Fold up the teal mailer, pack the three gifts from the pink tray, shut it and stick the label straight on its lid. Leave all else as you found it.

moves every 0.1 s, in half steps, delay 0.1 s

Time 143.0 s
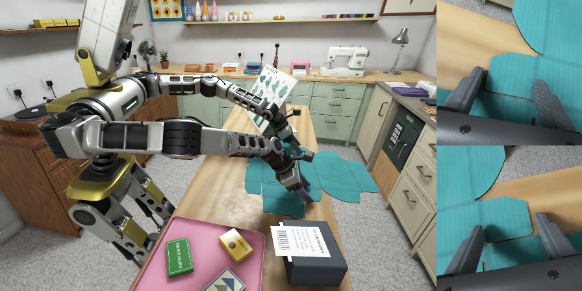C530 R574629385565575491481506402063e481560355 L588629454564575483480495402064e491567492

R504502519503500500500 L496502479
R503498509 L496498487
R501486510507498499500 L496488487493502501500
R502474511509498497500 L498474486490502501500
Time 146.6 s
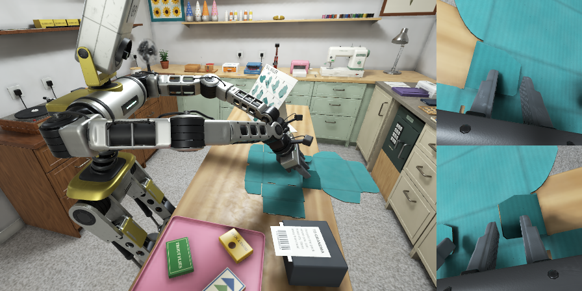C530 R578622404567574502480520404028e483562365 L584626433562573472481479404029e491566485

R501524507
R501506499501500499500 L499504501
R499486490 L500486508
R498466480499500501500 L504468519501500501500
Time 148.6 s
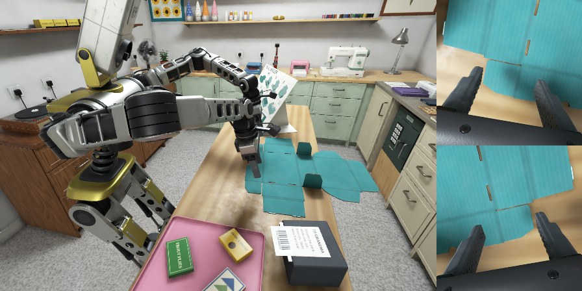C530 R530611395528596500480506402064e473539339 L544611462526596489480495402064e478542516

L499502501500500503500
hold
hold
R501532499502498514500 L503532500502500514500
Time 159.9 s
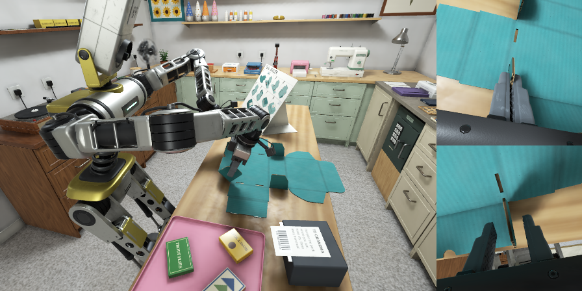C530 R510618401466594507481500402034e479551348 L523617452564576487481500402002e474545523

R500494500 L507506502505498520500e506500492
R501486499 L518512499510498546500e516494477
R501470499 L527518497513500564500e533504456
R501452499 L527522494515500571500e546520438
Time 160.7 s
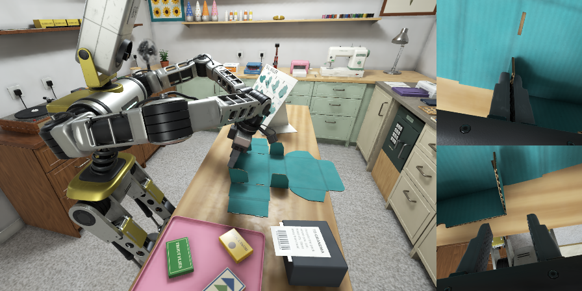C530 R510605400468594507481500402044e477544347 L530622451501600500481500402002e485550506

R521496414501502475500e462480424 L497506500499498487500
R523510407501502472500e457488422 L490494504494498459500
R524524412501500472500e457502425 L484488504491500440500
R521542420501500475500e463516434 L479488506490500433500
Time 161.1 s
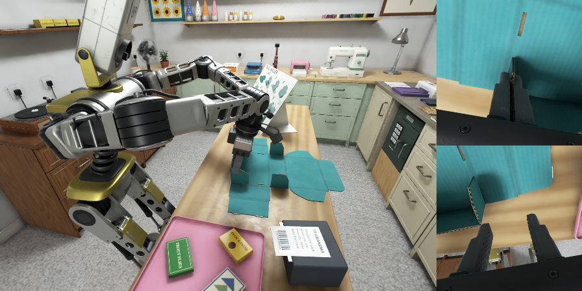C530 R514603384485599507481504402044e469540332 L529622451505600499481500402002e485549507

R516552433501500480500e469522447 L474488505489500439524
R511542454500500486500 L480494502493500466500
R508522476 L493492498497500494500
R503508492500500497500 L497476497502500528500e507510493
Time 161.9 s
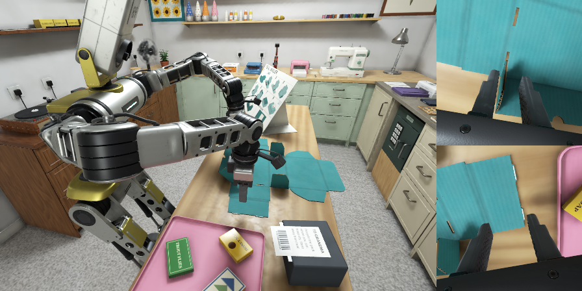C530 R518613368502600508482508402044e462545320 L524611450514599492481495402026e480549516

L524508406484502518500
L527530409484500507474
L519562441489500502500
L509576472494500500500
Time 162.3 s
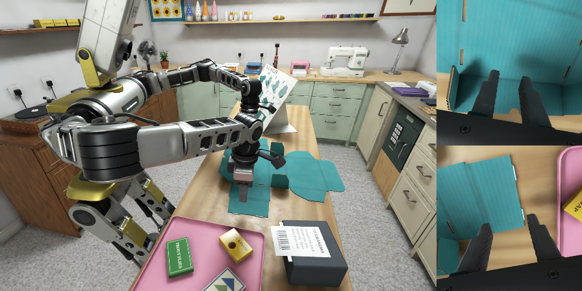C530 R518613368501600508482508402044e462545320 L528612432496598482481482403015e488554500

L504550493
hold
hold
hold
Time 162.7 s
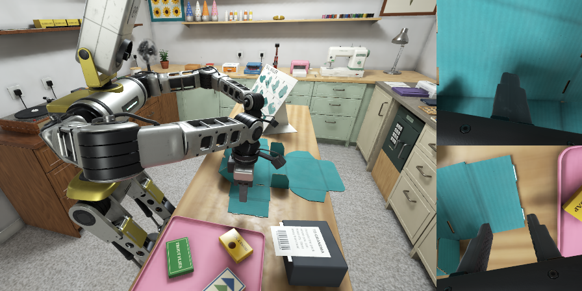C530 R518613368501600508482508402044e462545320 L529622428495598480481479404000e489560497

hold
hold
R506532500 L506516500
R511564500 L510530499
R513574499 L510538499500498500500
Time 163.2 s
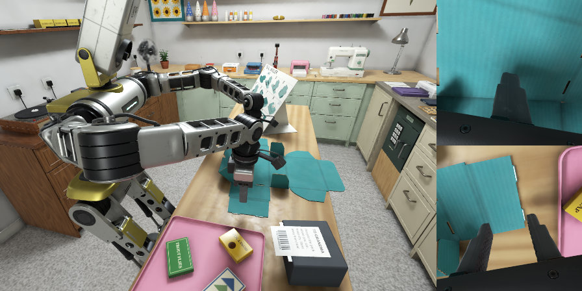C530 R518615369502600508482508402044e462546320 L530623428496598480481479404000e489560497

R510562499 L508534500
R504546502 L504532499
R503532503 L503530500
R503516503 L500532500
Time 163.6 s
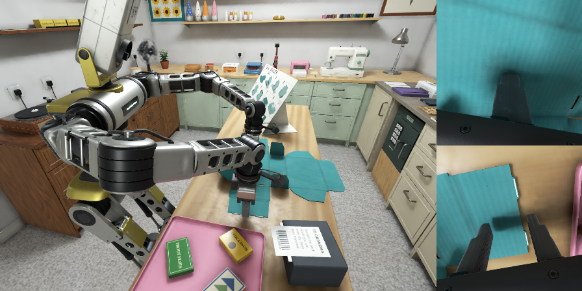C530 R520629369501600508482508402044e466552322 L532630428496598479482479404000e490564495

R506506503 L500538500
R505506512
R506504521e509492516 L500538500
R506504521e508492514 Le499512493
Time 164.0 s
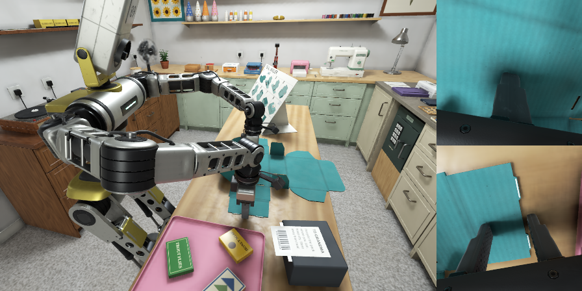C530 R520630369502600507481507402045e467553323 L532630428497598479482479404000e490564495

R507500513e503500503
R507486513506498500500e497498497
R507470516510500499500e493492493
R508460523511500498500e492484494
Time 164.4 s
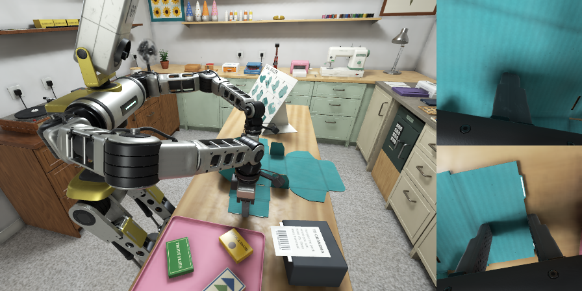C530 R521629371501600507481507402046e467552324 L532630428497598480482479404000e490564495

R509456533514498498500
R510460543514498498500
R511472541
R504508502503498500500
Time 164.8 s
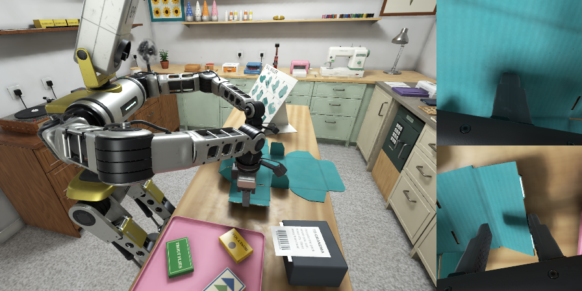C530 R521620374503599513481513403046e466549323 L532630428497598480482479404000e490564495

R496544457496498501500
R497564456493500501500
R502558482493500501500
R505536509
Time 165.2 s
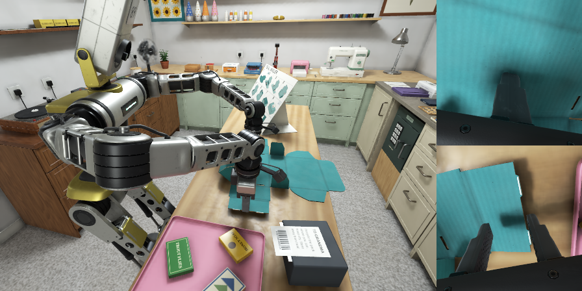C530 R520625369502600509482510402044e465551322 L532630428497598479482479404000e490564495

R506510521
R508488523506500500500
R508472523513500499500
R509464533517500498500
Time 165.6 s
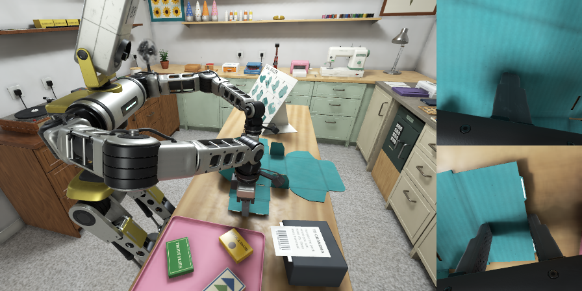C530 R521629371502600508482508402046e467553323 L532630428497598479482479404000e490564495

R510466540519500496484
R510482540521498496500
R509498524517500498500
R507504510510500499500
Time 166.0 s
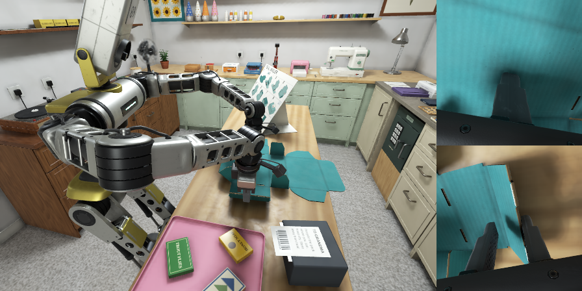C530 R522622377504598519482520404030e466552322 L532630428497598479482479404000e490564495

hold
hold
R504502502501500501470
hold
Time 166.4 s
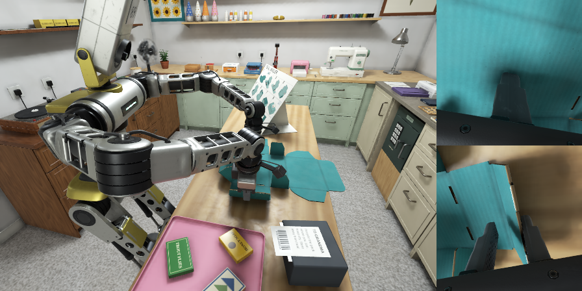C530 R522622378505597523482524405030e465553321 L532630428497598479482479404000e490564495

hold
hold
hold
R503500494
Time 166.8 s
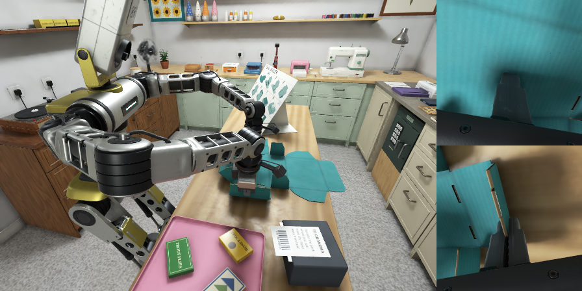C530 R522621379505597525482525405002e465553321 L532630428497598479482479404000e490564495

R503492497
R504470504489500502500e508472517
R507450516481500504500e517454536
R510440531477500505500e524448555
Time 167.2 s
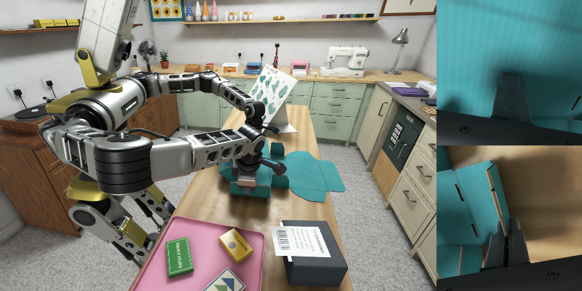C530 R522618379505597523482523404002e466551322 L532630428497598479482479404000e490564495

R511440544477500505500
R514448556474500505500
R512458557476500503500
R510470540486500502500
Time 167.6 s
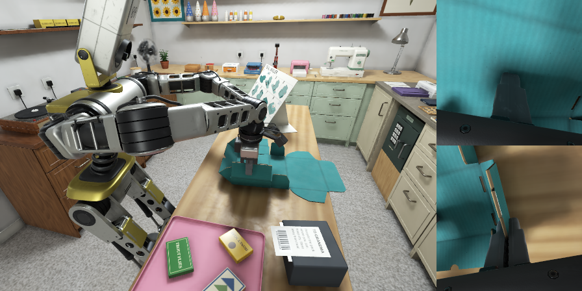C530 R524608389501600507482507402002e472542336 L532630428497598479482479404000e490564495

R508482517496500501524
hold
R504490502500500500500
hold
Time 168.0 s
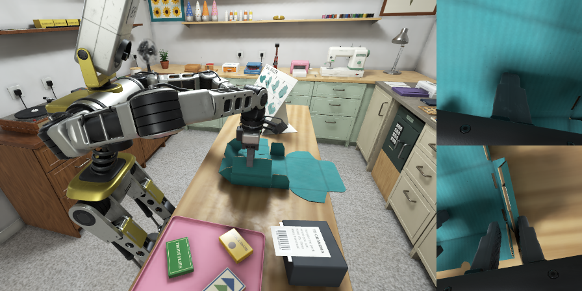C530 R525604394501600501482501402026e475540344 L532630428497598479482479404000e490564495

R504500499
R503470492508500500500
R508444488514500498508
R533466491507500499500
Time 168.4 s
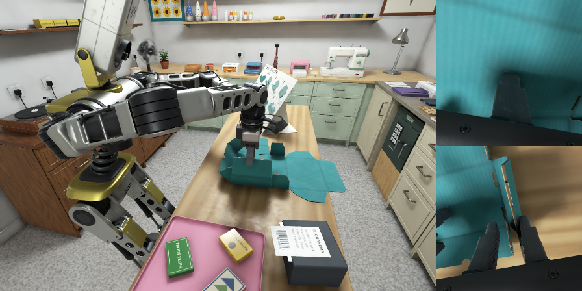C530 R525601394501600502482502402026e474539343 L532630428497598479482478404000e490564495

R564510501499500501500
R576540508494500503500
R575548507493500501500
R571554505493500501500
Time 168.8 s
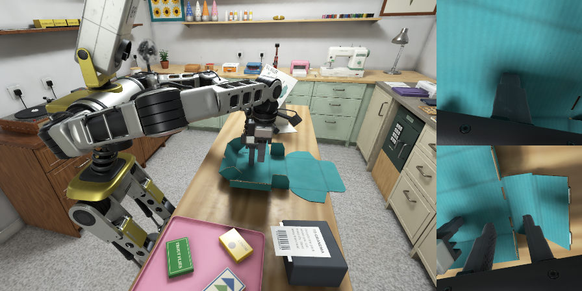C530 R535599394501600504482504402034e477542349 L532630428497598479482479404000e490564495

R563556506493500501500
R539538504
R517516501
R507506499
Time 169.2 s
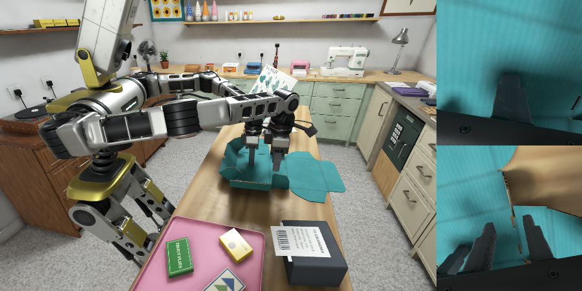C530 R547608395500600500482500402034e482552365 L532630428497598479482478404000e490564495

hold
R506508500
R506526497
R506546497
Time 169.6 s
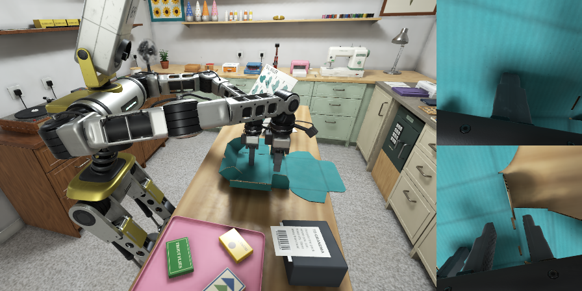C530 R547609395500600500482500402034e482552365 L532630428497598479482479404000e490564495

R507554496
R509550497500498500466
R507532499
R506514500
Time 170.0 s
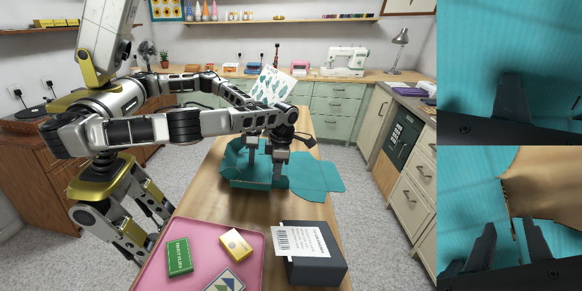C530 R548618394500600500482500402020e482557365 L532630428497598479482479404000e490564495

hold
R504506499
R501508499498500489500
R497508500495500474500e489458436
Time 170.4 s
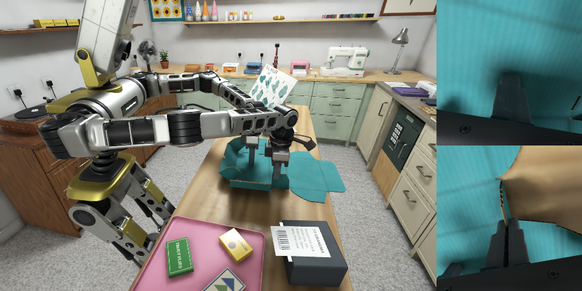C530 R548619394500600500482500402002e482558365 L532630428497598479482479404000e490564495

R494510500495500469500
R492512500495500469500
R492514500494500467500
R487514501492500456500
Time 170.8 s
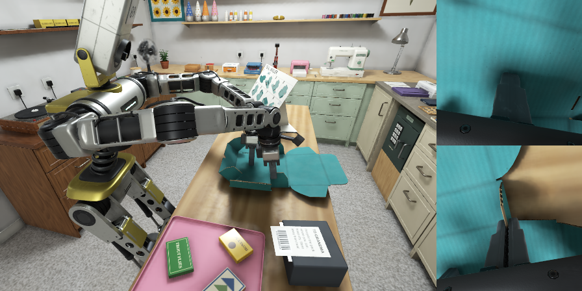C530 R546619394522598496482500402002e480549353 L532630428497598479482479404000e490564495

R480514502488500443500
R476520503492498453500
R477526502498498480500
R489528502e505520490
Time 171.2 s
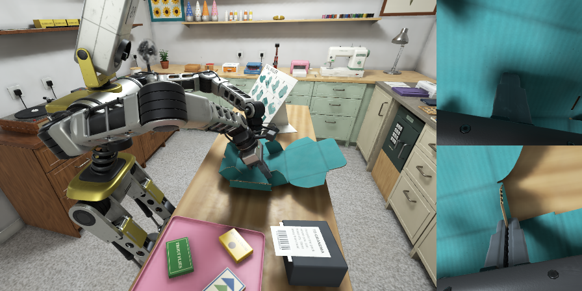C530 R542619395557582490482500402002e476539349 L532630428497598479482478404000e490564495

R504526499e507530490
R504526499501500513500e506524495
R487530501501500513500
R470536503502500514500
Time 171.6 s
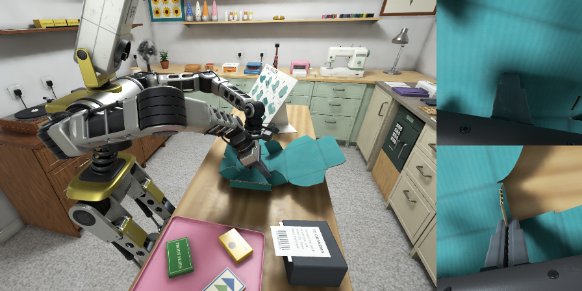C530 R542619395558581490482500402002e476541347 L532630428497598479482479404000e490564495

R454546507502500520500
R452552507503500524500
R456554508505500526500
R464548506503500524500
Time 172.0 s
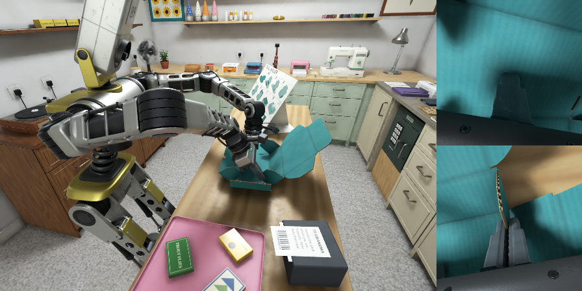C530 R536622396554584491482500402002e476542346 L532630428497598479482478404000e490564495

hold
R487524501
R501506499
R504500499 L500512503
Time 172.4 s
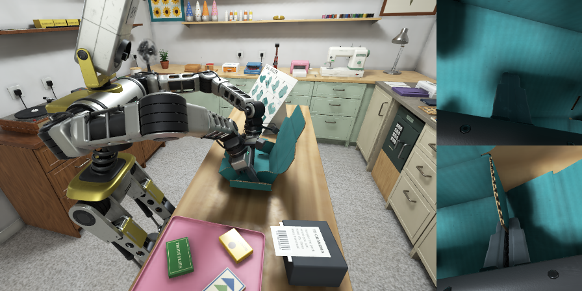C530 R533626397547588492482500402002e476543346 L532630428497598479482479404000e490564495

R504502499 L501462501
L503416506503488503540
L504390513504468502540
L503408527507446504540e488440519
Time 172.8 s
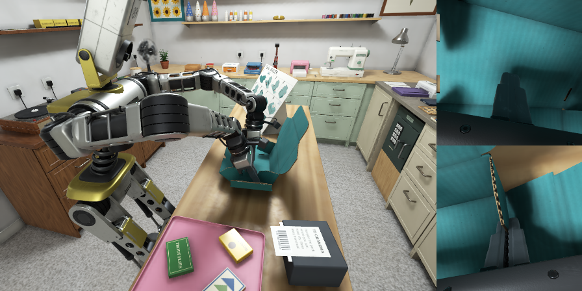C530 R533625397544589492482500402002e476543346 L532621428496598480486480403009e490560496

L504432540508426506540e488446519
L504458545510414507540e487458521
L504484545511410509531
L504500543511408509500
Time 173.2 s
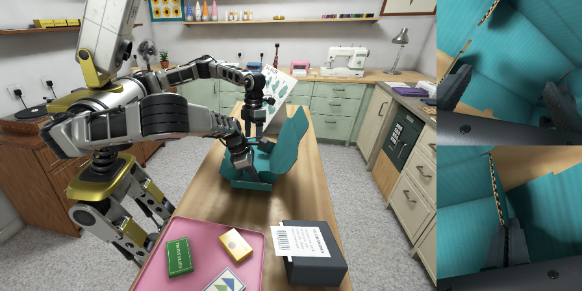C530 R533625397544589492482500402002e476543346 L533605436502599486536486408089e487548500

L501504542511408509500
L501504542512408508500
L503504544512408508500
L502504534508428506500e496486501
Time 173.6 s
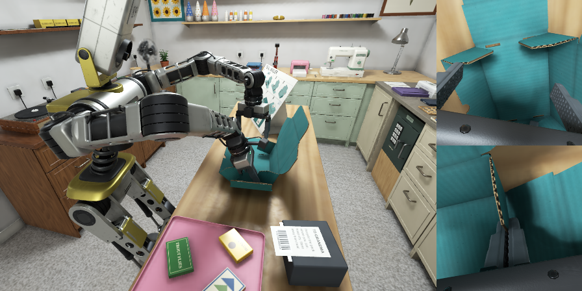C530 R533625397544589492482500402002e476543346 L534605445502600496587496451109e486545502

L499502517503464503500
hold
hold
hold
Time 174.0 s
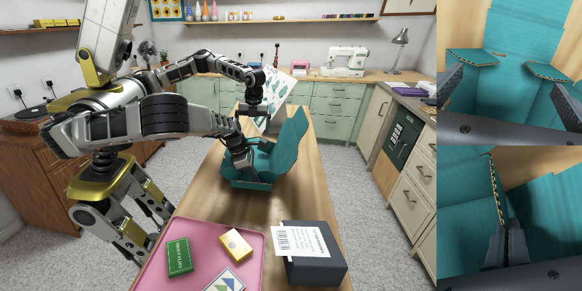C530 R533625397544589492482500402002e476543346 L534606450500600500598500483109e485543503

hold
hold
L501502499
hold
L501502499
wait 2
L500516500500500500490
L500532500
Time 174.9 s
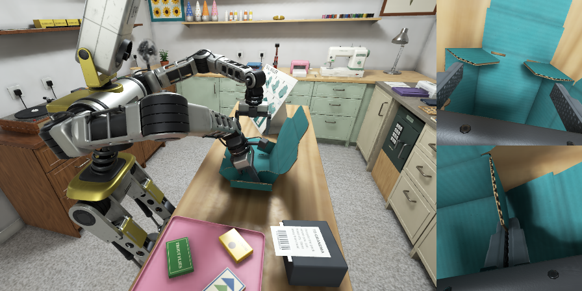C530 R533625397545589492482500402002e476543346 L534606450500600499598500482109e485543502

L500540500
L501536501
L506528500
L510530499501502499490
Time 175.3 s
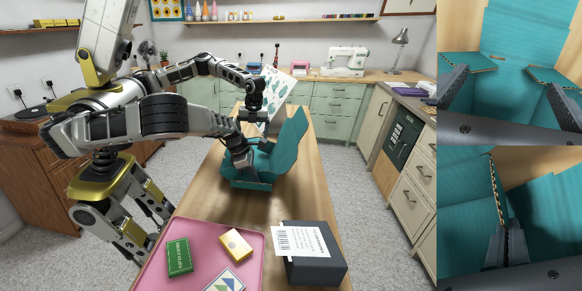C530 R533625397545589492482500402002e476543346 L534612450500600499598500482099e486546502

L513532499501502499500
L514534500501500499490
L514536500
R503502500500500500526 L511534500500500497489
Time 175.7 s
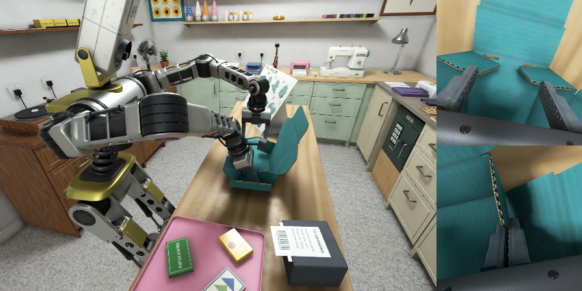C530 R533625397545589492482500402002e476543346 L537613449499600500598501482078e487547499

L504532502
hold
hold
R500494500
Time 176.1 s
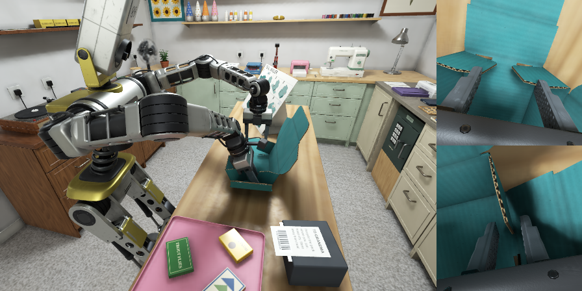C530 R533625397545589492482500402028e476543346 L539613448501600500598499482066e487548499

R486460502
R473422506
R479404506
R494408503 L494530503
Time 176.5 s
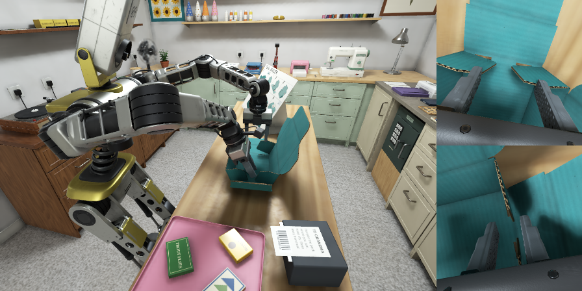C530 R529614397545589492482501402028e474538344 L539613448502600499598498482066e487548499

R503420500e477458496 L494534503
R503434494500500503492 L493538504501500504491
R494466464511498515500 L493540504
R488494429520496528500 L494540503501500504497
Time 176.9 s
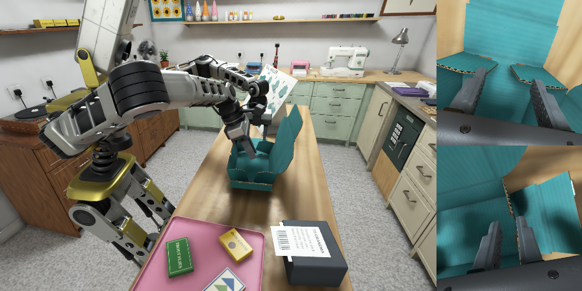C530 R528597396543590493483501402020e469529342 L539614449503600499598497482056e487548499

R483510409527496535500 L494544503
R483510409528494536500 L496548504501502507487
R485510410527494535500 L496552504501502504500
R486510420526496533480 L497546503501500501490
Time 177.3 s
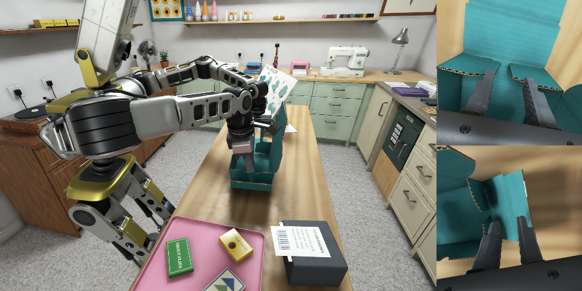C530 R523598377520597514484517403020e461537323 L538615448503600499598497482036e487549500

R493532457523496525500 L497546503
R502550493519498512500
R505540506511500503500
R506516503504500502500
